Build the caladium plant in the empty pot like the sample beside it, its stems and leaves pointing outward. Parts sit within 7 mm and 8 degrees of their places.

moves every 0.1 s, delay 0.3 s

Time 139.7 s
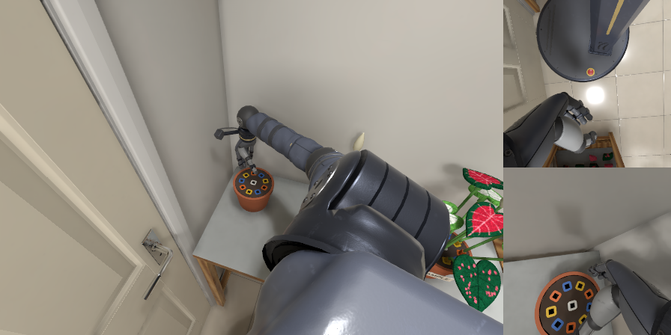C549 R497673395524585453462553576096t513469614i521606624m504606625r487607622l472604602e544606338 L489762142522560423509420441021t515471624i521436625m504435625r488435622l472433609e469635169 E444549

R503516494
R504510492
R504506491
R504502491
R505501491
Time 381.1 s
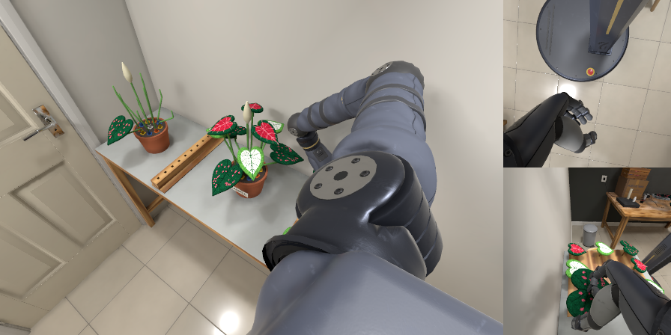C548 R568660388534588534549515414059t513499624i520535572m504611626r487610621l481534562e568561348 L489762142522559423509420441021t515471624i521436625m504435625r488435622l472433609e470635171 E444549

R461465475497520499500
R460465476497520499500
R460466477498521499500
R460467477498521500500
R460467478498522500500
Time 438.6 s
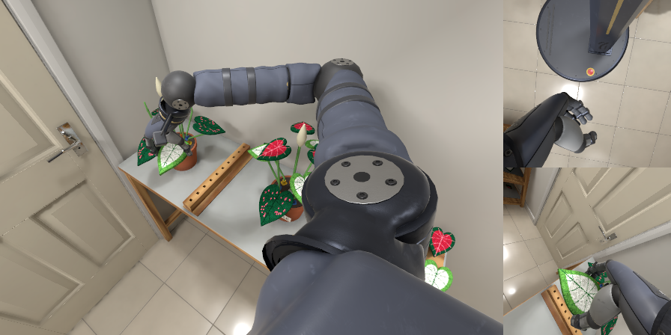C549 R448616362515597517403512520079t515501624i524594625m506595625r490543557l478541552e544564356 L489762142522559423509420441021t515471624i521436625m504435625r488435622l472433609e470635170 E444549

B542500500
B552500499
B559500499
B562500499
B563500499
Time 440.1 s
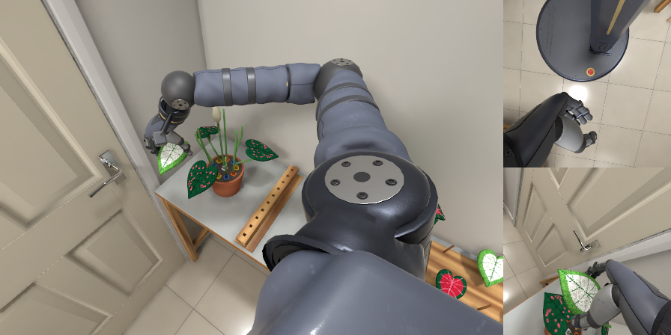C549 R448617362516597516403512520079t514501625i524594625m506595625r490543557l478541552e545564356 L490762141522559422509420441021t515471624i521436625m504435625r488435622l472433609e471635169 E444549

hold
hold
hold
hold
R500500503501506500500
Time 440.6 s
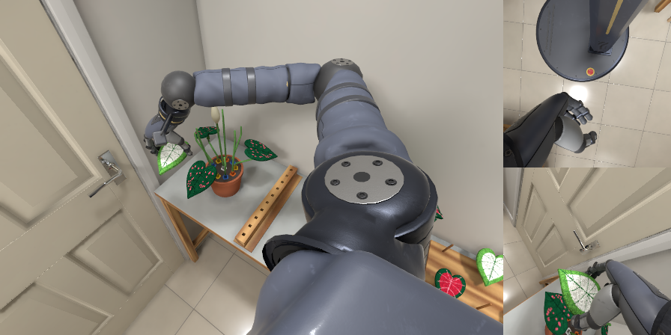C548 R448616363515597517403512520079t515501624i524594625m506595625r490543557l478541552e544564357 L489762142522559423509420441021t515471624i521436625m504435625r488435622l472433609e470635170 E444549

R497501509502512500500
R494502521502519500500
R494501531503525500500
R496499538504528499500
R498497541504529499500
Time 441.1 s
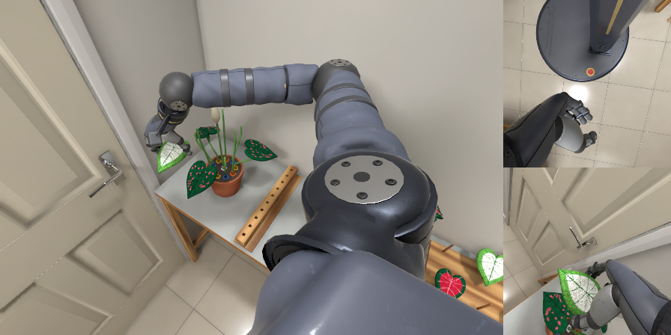C548 R447617364517597517405511529079t515501624i524594625m506595625r490543557l478541552e542565357 L489762142522559423509420441021t515471624i521436625m504435625r488435622l472433609e470635170 E444549

R500496541504530498500
R501495541504530498500
R502494539504529497500
R503493538504529497500e470496499
R504493535504530497500e467494498
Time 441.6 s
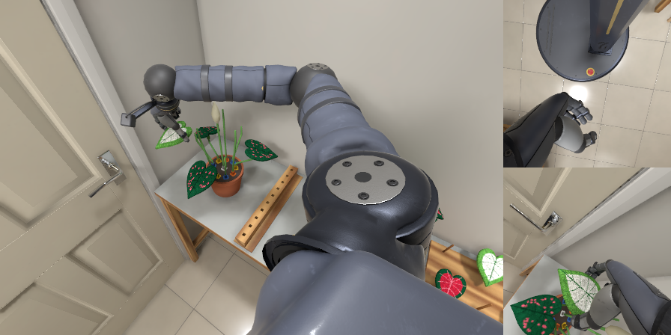C549 R446616382525596512428510569079t515501624i524594625m506595625r490543557l478541552e531567357 L489762142522559423509420441021t515471624i521436625m504435625r488435622l472433609e470635170 E444549

R505493532503530496500
R504496528502529496500
R502500524502527496500
R501508516502521497500
R501516507501514498500
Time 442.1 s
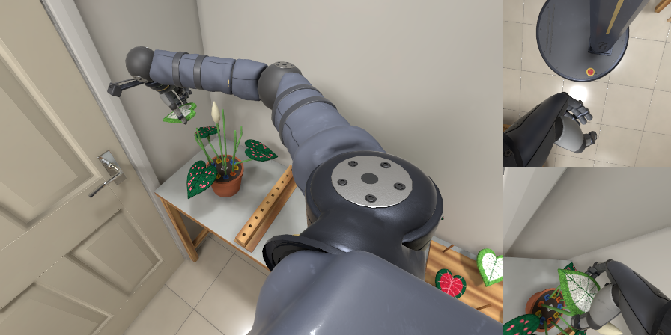C549 R448613404534594499482508598079t515501624i524594625m506595625r490543557l478541552e514566356 L489762142522559423509420441021t515471624i521436625m504435625r488435622l472433609e470635170 E444549

R501519502501507499500
R501517501
R501511500
hold
hold
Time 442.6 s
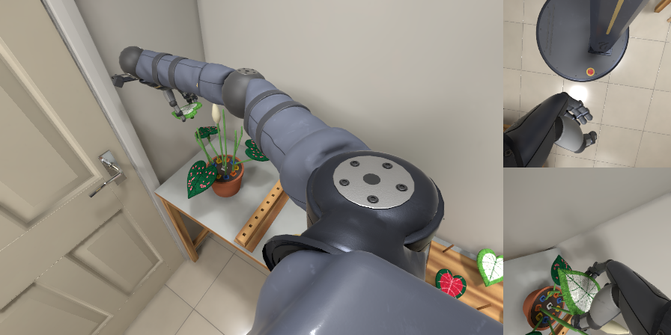C549 R449618410536592488517506598079t515501624i524594625m506595625r490543557l478541552e498567351 L490762142522559423509420441021t515471624i521436625m504435625r488435622l472433609e471635170 E444549

hold
hold
hold
R499507501
R499514501
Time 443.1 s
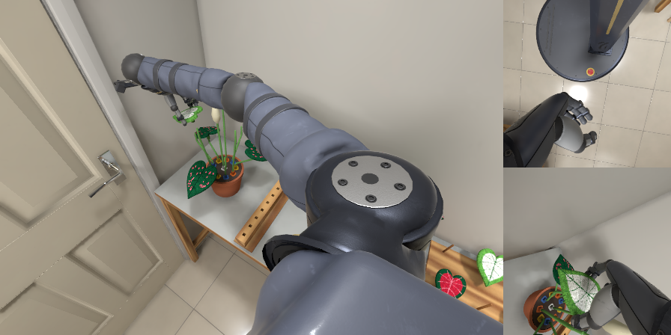C549 R449621411536593489517506598079t515501624i524594625m506595625r490543557l478541552e498568351 L489762142522559423509420441021t515471624i521436625m504435625r488435622l472433609e470635170 E444549

R498519500
R498519499
R499516499
R500512500
R501506500
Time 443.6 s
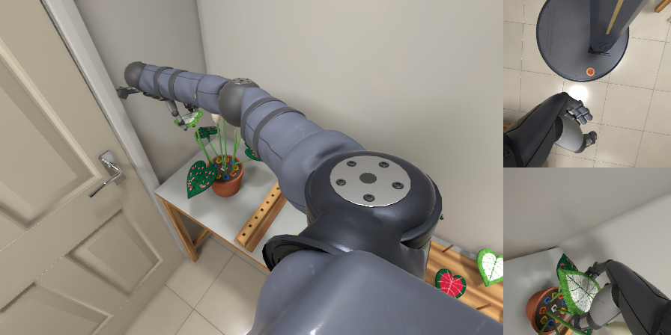C549 R449627411536592489517506598079t515501624i524594625m506595625r490543557l478541552e496571350 L489762142522559423509420441021t515471624i521436625m504435625r488435622l472433609e470635170 E444549

hold
R500500500
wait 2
R500502499
R500504499t502509501
R500505500
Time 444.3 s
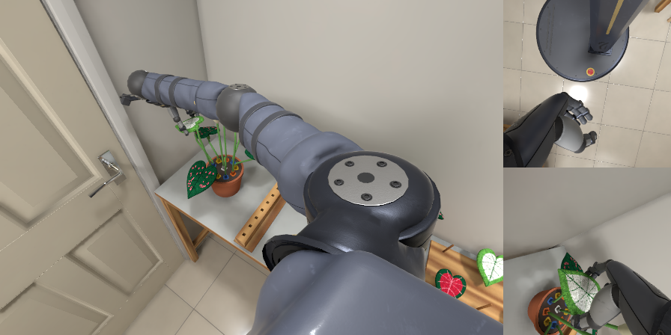C549 R449632411536593489517506598079t515501624i524594625m506595625r490543557l478541552e495573349 L489762142522559423509420441021t515471624i521436625m504435625r488435622l472433609e470635170 E444549

R500505500
R500505499
R500504500t499509501
R500502500
hold
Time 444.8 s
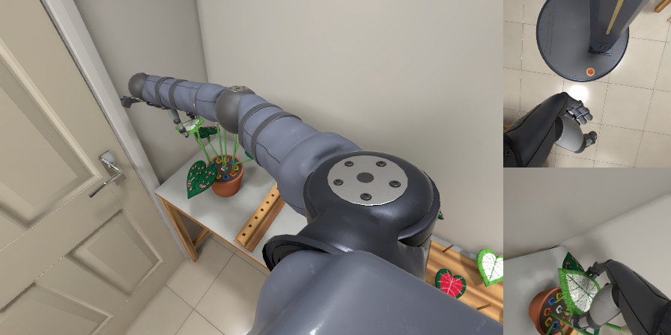C549 R449634411536593489516506598079t517501624i524594625m506595625r490543557l478541552e495574348 L489762142522559423509420441021t515471624i521436625m504435625r488435622l472433609e470635170 E444549

hold
hold
R500503500
R500506500
R500506500
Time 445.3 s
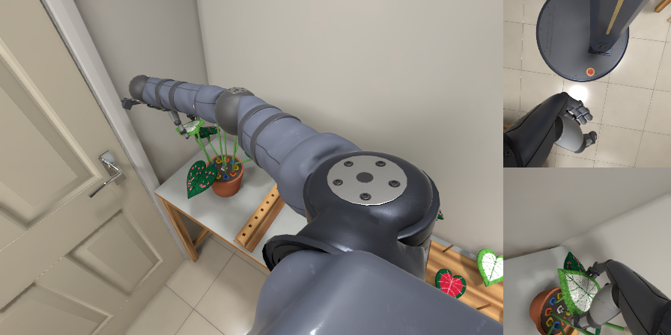C549 R449635410536593489516506598079t516501625i524594625m506595625r490543557l478541552e494574348 L489762142522559423509420441021t515471624i521436625m504435625r488435622l472433609e470635170 E444549

R500505500
R500505500
R500504500
R500502500
hold
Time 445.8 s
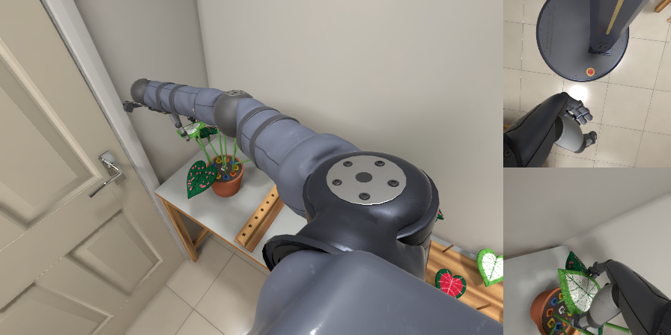C549 R449638411536593489516506598079t516501625i524594625m506595625r490543557l478541552e494576347 L489762142522559423509420441021t515471624i521436625m504435625r488435622l472433609e470635170 E444549

hold
R500500500t499507500i500497501m500496500
Rt500502500i500499500m500499500
Rt500499500i500501500m500501500
Rt500498500i500502500m500502500
Rt500497500i500504500m500503500
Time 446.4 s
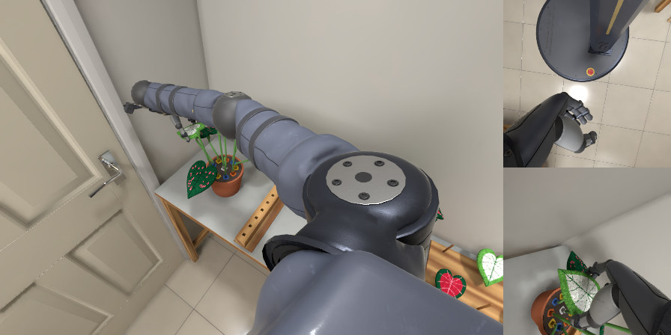C549 R449638411536593489516506598079t515501625i524595626m506595625r490543557l478541552e493576347 L489762142522559423509420441021t515471624i521436625m504435625r488435622l472433609e470635170 E444549

Rt500496500i500504500m500504500
Rt500491499i500508499m500508500r500500502l500499503
Ri500506499r500497504l500499504
Rr500497504l500499503
Rr500499503
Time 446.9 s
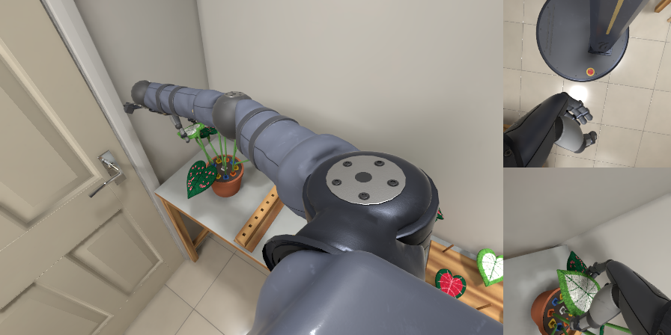C549 R449638411536593489516506598089t515496624i524600625m506599625r490543557l478541552e493576347 L489762142522559423509420441021t515471624i521436625m504435625r488435622l472433609e470635170 E444549

Rr500500502l500500502
Rr500500502
Rr500500502
Rr500500502l501500502
Rr500500502
Rr500500502
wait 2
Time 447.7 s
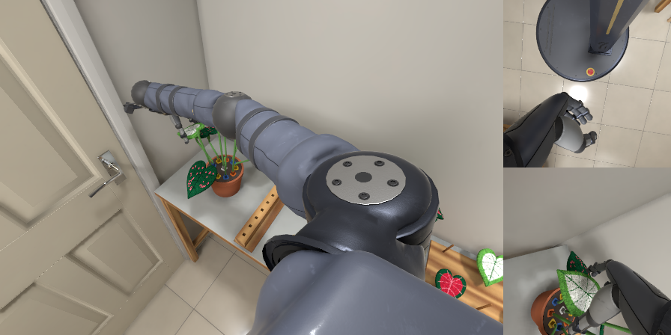C549 R449638411536593489516506598096t515489623i524605624m506605625r490540565l479540559e493576347 L489762142522559423509420441021t515471624i521436625m504435625r488435622l472433609e470635170 E444549

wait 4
R497493501
R495485501
R494475501
R495468500
R496461497500494501500e517481513
R497459492500487503500 Le500500500
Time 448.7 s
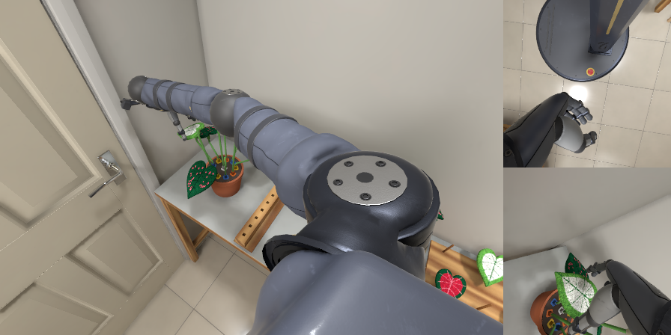C549 R447635411536593489516506598096t515489623i524605624m506605625r490540566l479540559e492575347 L489762142522559423509420441021t515471624i521436625m504435625r488435622l472433609e470635170 E444549

R497462484499480505500
R494467477498475507500
R493471474497472507500
R492473473497472507500
R491474475496472507500
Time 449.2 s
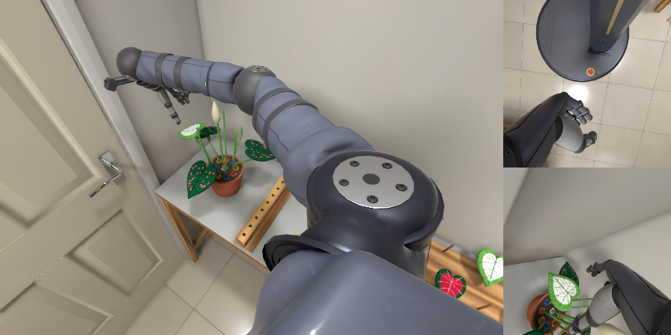C549 R444614407533594497493506600096t515489623i524605624m506605625r490540566l479540559e504566354 L489762142522559423509420441021t515471624i521436625m504435625r488435622l472433609e470635170 E444549

R492474476495472506500
R493474477495472506500
R494475478495472506500
R495477477494472506500
R495478476494472506500e515493501
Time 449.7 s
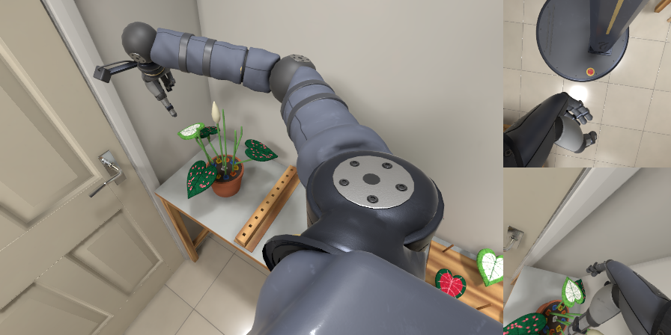C549 R440599393520598505443508582096t515489623i524605624m506605625r490540566l479540559e522563358 L489762142522559423509420441021t515471624i521436625m504435625r488435622l472433609e470635170 E444549

R494479474494472506500e511493500
R493481471494473506500
R493487463494476506500
R492495456495480505500
R491504453497488505500
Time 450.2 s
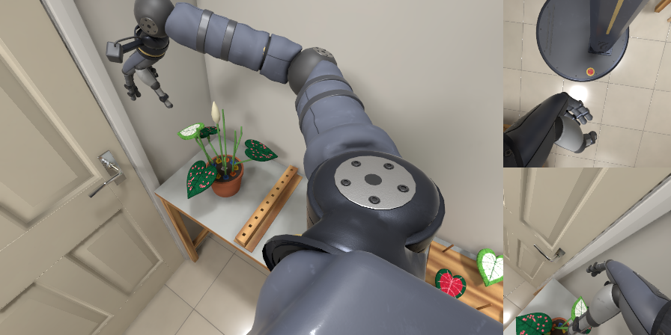C549 R436587380507600502409505541096t515489623i524605624m506605625r490540566l479540559e531560358 L489762142522559423509420441021t515471624i521436625m504435625r488435622l472433609e470635170 E444549

R491511455498496504500
R494514467
R497512480499500501500
R498507491
hold
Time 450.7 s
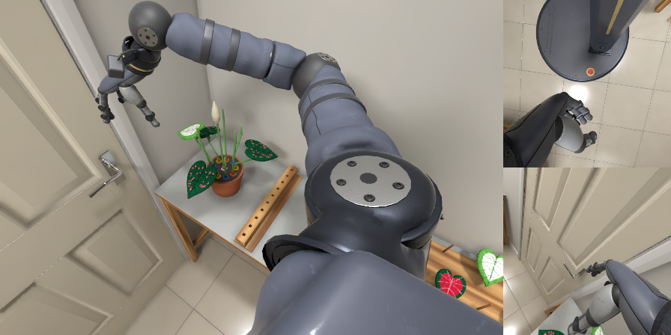C548 R432587356498600498401499517096t515489623i524605624m506605625r490540566l479540559e533562358 L489762142522559423509420441021t515471624i521436625m504435625r488435622l472433609e470635170 E444549

hold
hold
hold
B495500500
B487500500
B478500500
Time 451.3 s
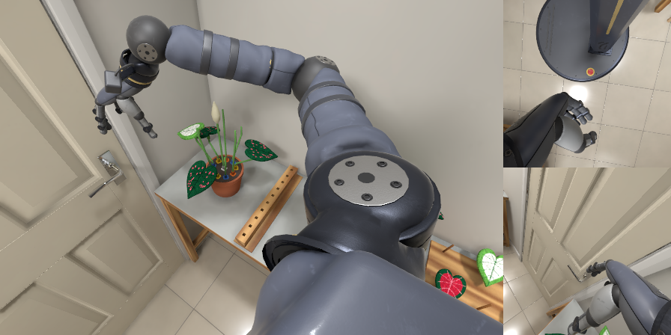C549 R431590353498600497401498517096t515489623i524605624m506605625r490540566l479540559e533563358 L489762142522559423509420441021t515471624i521436625m504435625r488435622l472433609e470635170 E444549

B469500500
B461500501
B454500501
B447500501
B441500501
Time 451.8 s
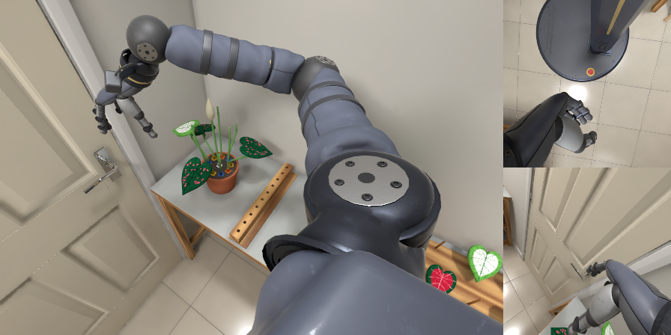C549 R431590353498600497401499517096t515489623i524605624m506605625r490540566l479540559e534563357 L490762142522559422509420441021t515471624i521436625m504435625r488435622l472433609e471635170 E444549

B437500501
B434500501
B432500501
B430500501
B431500501
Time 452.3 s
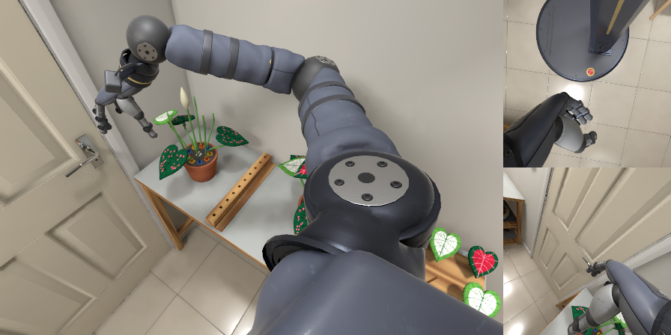C549 R431590353498600497401498517096t515489623i524605624m506605625r490540566l479540559e534563358 L490762142522559423509420441021t515471624i521436625m504435625r488435622l472433609e471635170 E444549

B433500500
B435500500
B439500501
B444500501
B451500501
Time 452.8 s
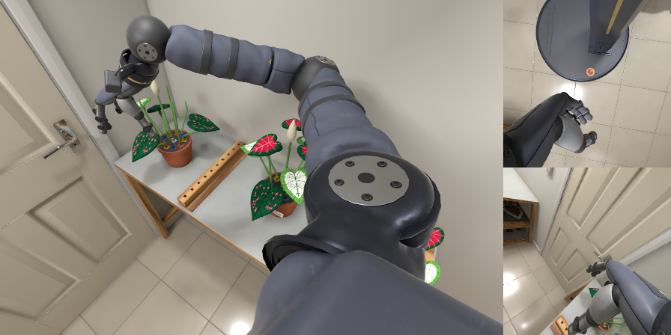C548 R431590353497600497401498517096t515489623i524605624m506605625r490540566l479540559e533563358 L489762142522559423509420441021t515471624i521436625m504435625r488435622l472433609e470635171 E444549

B458500500
B465500500
B473500500
B483500501
B492500500
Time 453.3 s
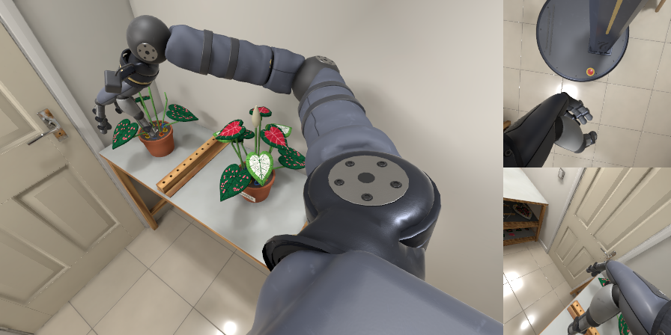C548 R431590353497600497401498517096t515489623i524605624m506605625r490540566l479540559e532564358 L489762142522560423509420441021t515471624i521436625m504435625r488435622l472433609e470635171 E444549

hold
hold
hold
hold
hold
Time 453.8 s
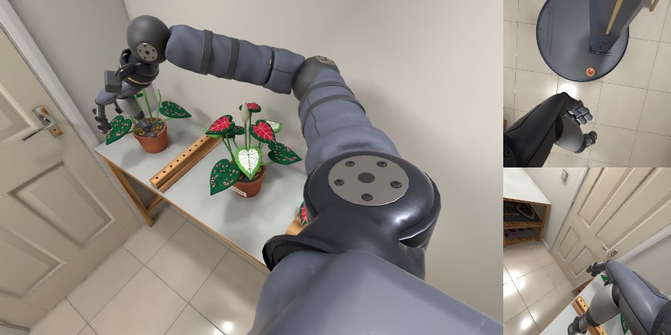C548 R431590353497600497401498517096t515489623i524605624m506605625r490540566l479540559e532564358 L489762142522560423509420441021t515471624i521436625m504435625r488435622l472433609e470635171 E444549

R510498494499496500500t500503501i500496501
R520499491498492500500m500496500
R533504488496485500500
R545510486494479500500m500497500
R551514487493477500500
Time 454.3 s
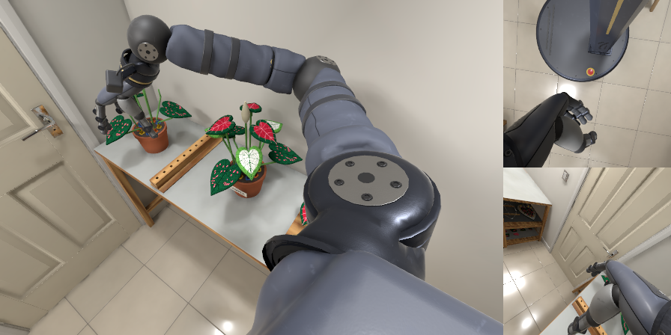C548 R432590352498600496401498515096t515490624i524604625m506605625r490540566l479540559e534563358 L489762142522559423509420441021t515471624i521436625m504435625r488435622l472433609e470635171 E444549

R553518490493477499500
R552521493493477498500
R551523495494477497500
R550525499494477497500
R550526501494477497500
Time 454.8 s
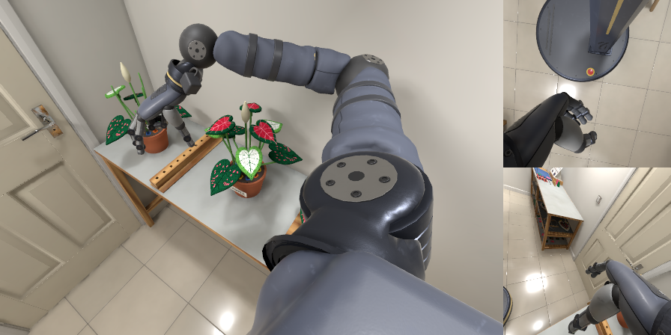C549 R456596345501599487402498479094t515492624i524601625m506601625r490540566l479540559e556561354 L489762142522559423509420441021t515471624i521436625m504435625r488435622l472433609e470635170 E444549

R551526503495478496500
R550526505496478496500
R549527506497478496500
R548528507497478497500
R548528509498479497500
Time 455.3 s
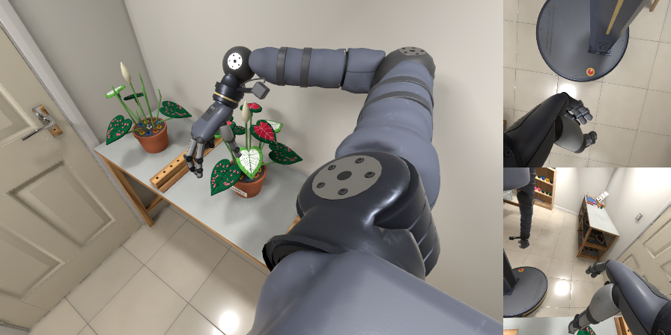C549 R484609345513597480419499441094t515492624i524601625m506601625r490540566l479540559e570555348 L489762142522559423509420441021t515471624i521436625m504435625r488435622l472433609e470635170 E444549

R548528510499479496500
R547528511499478496500
R547528512499478497500
R547528512500479497500
R547527513500479497500
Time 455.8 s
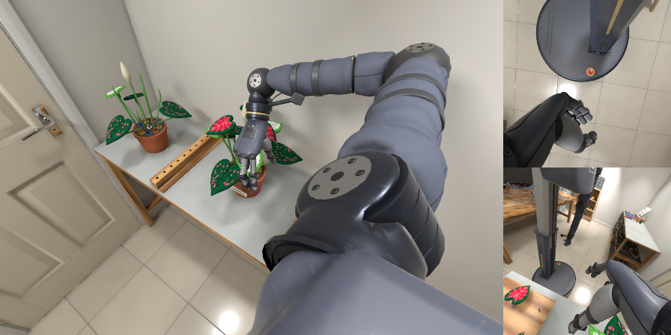C549 R508622348525595483446500416094t515492624i524601625m506601625r490540566l479540559e573553346 L489762142522559423509420441021t515471624i521436625m504435625r488435622l472433609e470635170 E444549

R547527514500478498500
R547527514501478498500
R547526514501478498500
R547525514501478499500
R547525515501478499500
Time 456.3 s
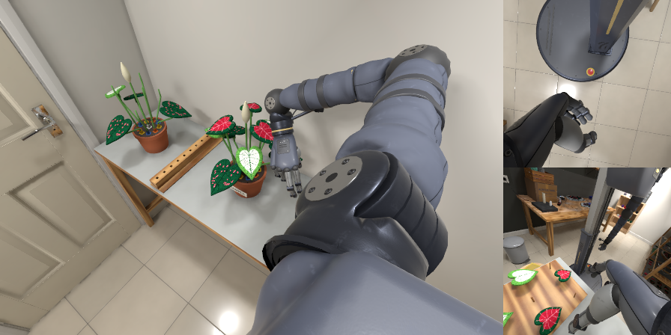C549 R535637356535594494483500401094t515492624i524601625m506601625r490540566l479540559e573554346 L489762142522559423509420441021t515471624i521436625m504435625r488435622l472433609e470635170 E444549

R548525515501478499500
R549524514501477500500
R550523514501477500500
R550523514501476500500
R549523513501475500500
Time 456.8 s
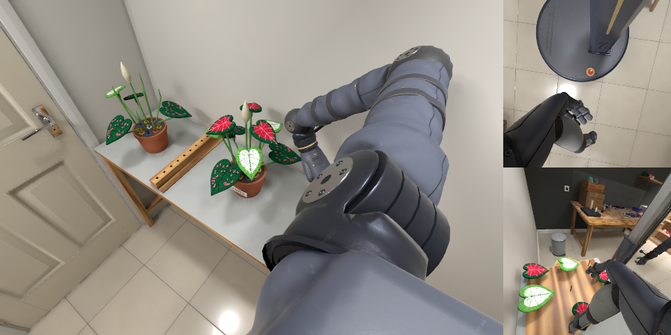C549 R561652365536593510525501403094t515492624i524601625m506601625r490540566l479540559e574554345 L489762142522559423509420441021t515471624i521436625m504435625r488435622l472433609e470635170 E444549

R545521510501474500500
R539521508501476500500
R526522504501484500500
R512524501501492500500
R503522500
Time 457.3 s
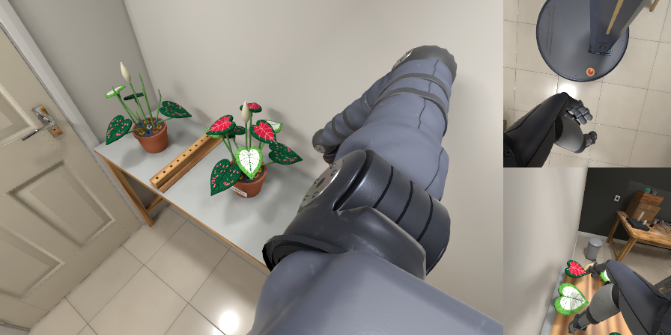C549 R590666374526592528569503427094t515492624i524601625m506601625r490540566l479540559e575553345 L489762142522559423509420441021t515471624i521436625m504435625r488435622l472433609e470635170 E444549

R499518500
R499510500500500500500
hold
hold
hold
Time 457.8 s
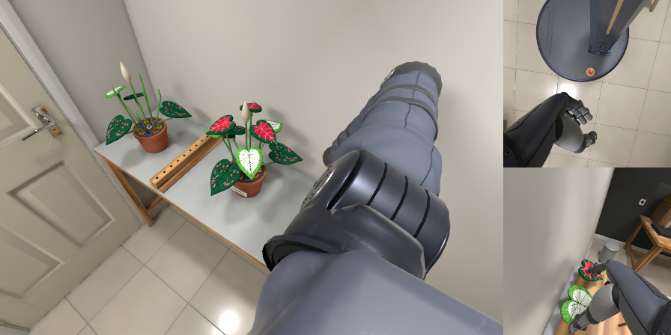C549 R597678375522592533579503439094t515492624i524601625m506601625r490540566l479540559e573561345 L489762142522559423509420441021t515471624i521436625m504435625r488435622l472433609e470635170 E444549

hold
hold
hold
R499500500
hold
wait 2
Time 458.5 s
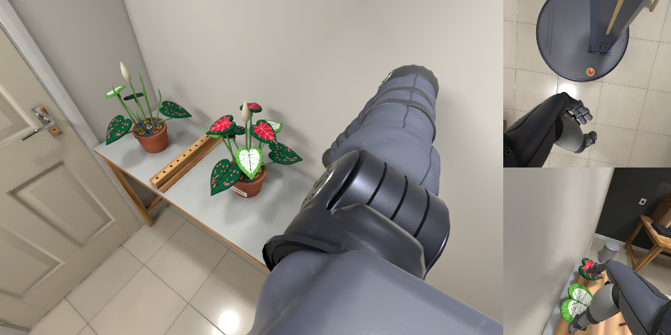C549 R597678375521592533579503439094t515492624i524601625m506601625r490540566l479540559e573562346 L489762142522559423509420441021t515471624i521436625m504435625r488435622l472433609e470635170 E444549

R499505501t500499500i500502500m500501500
R498511502
R497515502
R497516501m500501500
R498515501e492513502
R499512502
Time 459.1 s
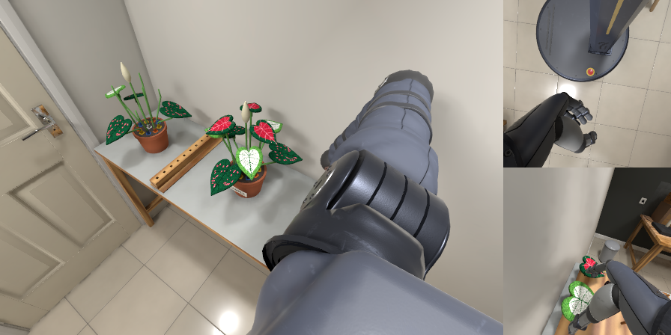C549 R596682376521592533579503439096t515491624i524603625m506602625r490540566l479540559e572564346 L489762142522559423509420441021t515471624i521436625m504435625r488435622l472433609e470635170 E444549

R499510502t500499500
R501509501
R502507501
R501506501
hold
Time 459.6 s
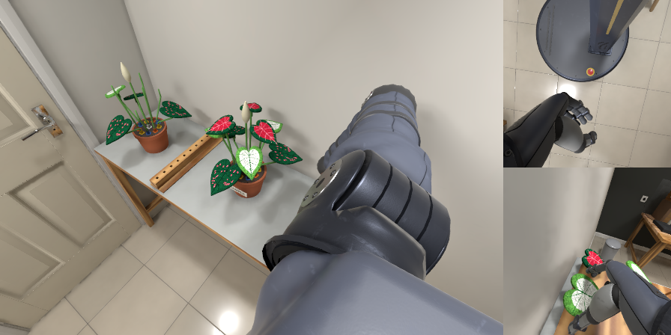C549 R596689376521592533579503439096t515491624i524603625m506603625r490540566l479540559e568572346 L489762142522559423509420441021t515471624i521436625m504435625r488435622l472433609e470635170 E444549

R500501500
hold
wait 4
R501499500
hold
hold
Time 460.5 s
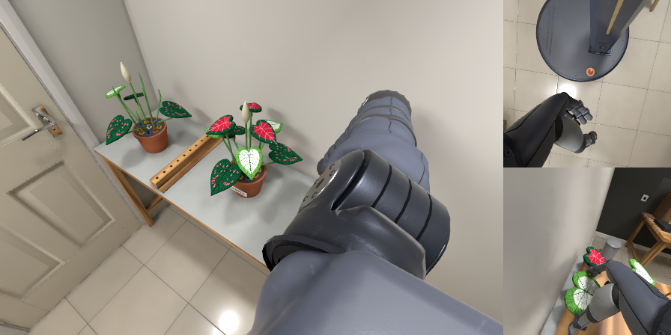C549 R596691377521592533579503439096t515491624i524603625m506603625r490540566l479540559e567574346 L489762142522559423509420441021t515471624i521436625m504435625r488435622l472433609e470635170 E444549

R500500499
hold
R500500500t500506500i500496500m500495500
hold
Ri500496500m500495500
Ri500496500m500495500
Rt500496501i500495500m500495500
Rm500499500
Ri500496500m500501500
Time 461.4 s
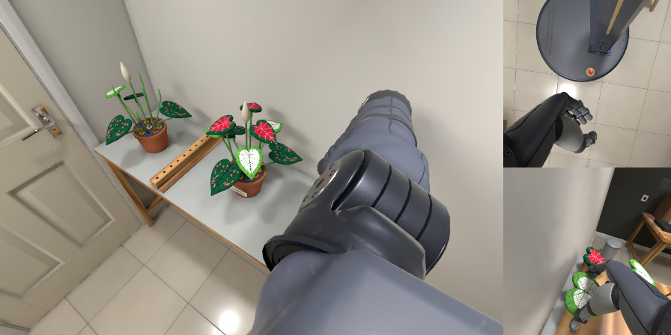C549 R596691377521592533579503439088t515495624i524599625m506598625r490540566l479540559e567574346 L489762142522559423509420441021t515471624i521436625m504435625r488435622l472433609e470635170 E444549

Rt500503501i500499500m500498500
Rt500508502i499498501m500496500r500500497l500500498
hold
Rt500506501m500496500r500500497l501500497
Ri500497500r500500497
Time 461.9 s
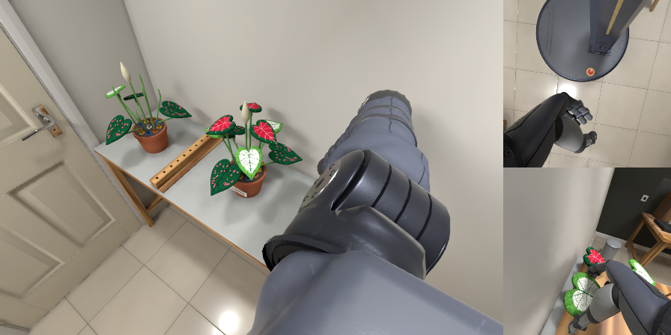C549 R596691377522592533579503439087t515493624i524594625m506596625r490540566l479540559e567574346 L489762142522559423509420441021t515471624i521436625m504435625r488435622l472433609e470635170 E444549

Rt500503500r500500497l501501498
Rr500500497l500500498
Rr500501497l500500498
Rl500500498
Rl500501498
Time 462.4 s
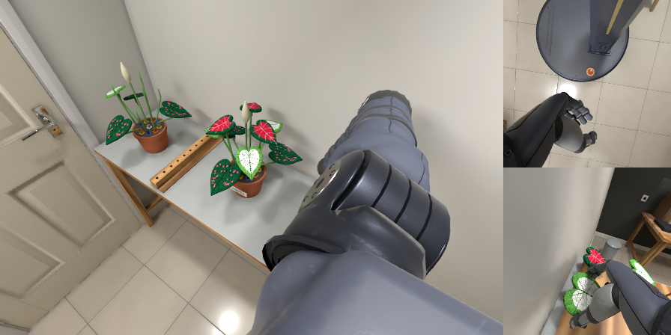C549 R596691377521592533579503439081t515498626i524594626m506594625r490540561l479540556e567574346 L489762142522559423509420441021t515471624i521436625m504435625r488435622l472433609e470635170 E444549

Rt499502501r500501499
hold
Rt499503500i500496500m500495500r499501499
Rt500504500i500497500m500496500
hold
hold
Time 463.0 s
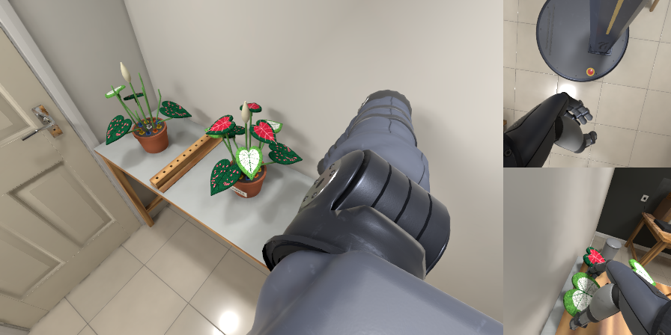C549 R596691377522592533579503439082t515497626i524594626m506594625r490541558l478541552e567574346 L489762142522559423509420441021t515471624i521436625m504435625r488435622l472433609e470635170 E444549

hold
R499494500
R499489500
R499486500i499496501
R499484500t501503501
